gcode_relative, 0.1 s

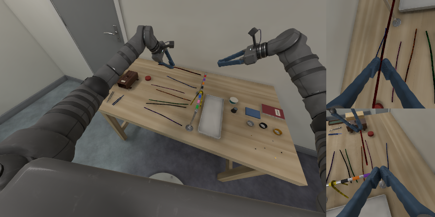R 727 -214 288, 36 71 -60, 92 -36 12, 0. L 754 68 228, 38 -50 -78, -84 16 -52, 3. Camera 94 12 619, 60 10 -79, 17 -99 0

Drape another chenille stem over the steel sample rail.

T2 G91 G1 X1.7 Y-0.8 Z1.4 A0.0 B0.0 C0.0 S5.1
